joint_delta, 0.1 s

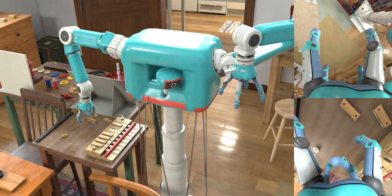R joints -34 96 -45 124 25 -38 -11, 38 -536 98, -6 -16 -98, 27 95 -17, 71, tips 0 -102 103, 44 0 124, 0 -17 79, -43 0 124. L joints 14 123 14 123 -48 94 -51, 269 379 559, 0 0 -100, 1 -100 0, 126, tips 0 73 123, 73 0 123, 0 -73 123, -73 0 123. Torso joints 632. Base. Camera 1318 573 1162, -76 -41 -50, -45 89 -6

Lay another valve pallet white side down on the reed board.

R450513525469552550666500t500500499i501500500m500500500r500500500 B500500500
